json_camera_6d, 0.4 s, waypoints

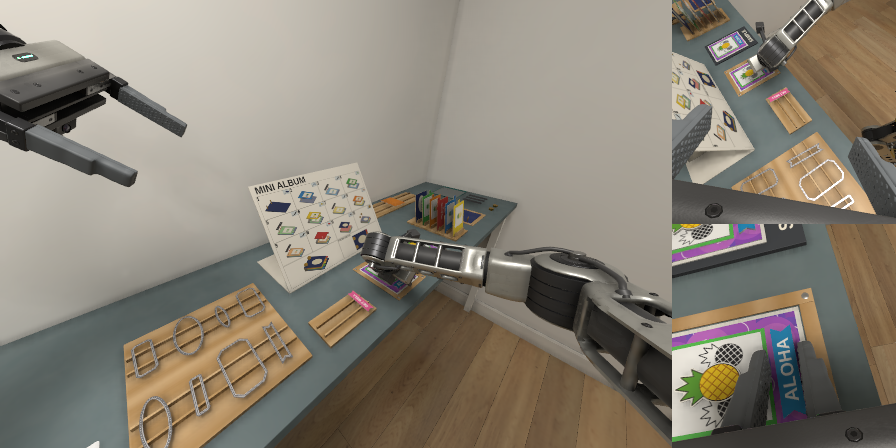R 192 148 635, 50 45 74, 67 34 -66, 23. L -223 -95 272, 76 44 48, 3 71 -70, 110. Base. Camera 1246, 0 -89 -46
{"right": {"position": [0.192, 0.148, 0.635], "rotation": [0.550, -0.824, 0.136, 0.673, 0.340, -0.657], "gripper": 0.023}, "left": {"position": [-0.223, -0.095, 0.272], "rotation": [0.651, -0.545, -0.528, 0.031, 0.714, -0.700], "gripper": 0.110}, "base": [0.000, 0.000, 0.000]}

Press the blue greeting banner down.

{"right": {"position": [0.191, 0.136, 0.629], "rotation": [0.550, -0.824, 0.135, 0.672, 0.341, -0.657], "gripper": 0.023}, "left": {"position": [-0.223, -0.095, 0.272], "rotation": [0.651, -0.545, -0.528, 0.031, 0.714, -0.700], "gripper": 0.110}, "base": [0.000, 0.000, 0.000]}
